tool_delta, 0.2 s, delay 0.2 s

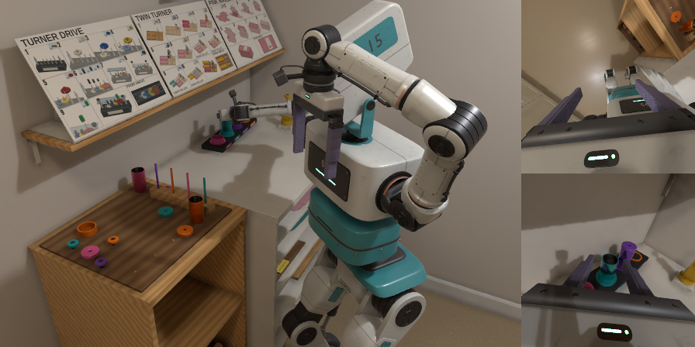R -149 738 1905, -30 38 87, 94 0 33, 68. L 120 451 891, 0 100 0, -42 0 91, 128. Base. Camera 876, 0 48 88, 100 0 0

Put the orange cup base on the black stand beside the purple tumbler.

R485451414518501493500 L500500500 B500500500
